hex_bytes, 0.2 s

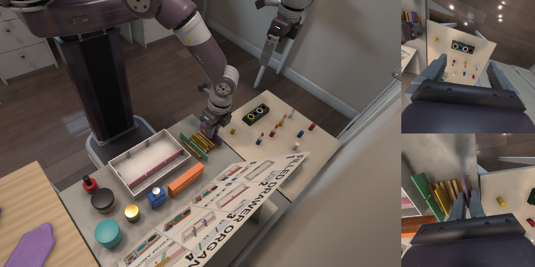R 111 608 479, -1 100 0, 70 0 71, 17. L 279 397 646, 1 100 0, 65 0 76, 94. Base. Camera 645, 9 79 61, 99 -12 0

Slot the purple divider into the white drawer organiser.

80080380E7FF7F581DFFF800800800800800800000800800800
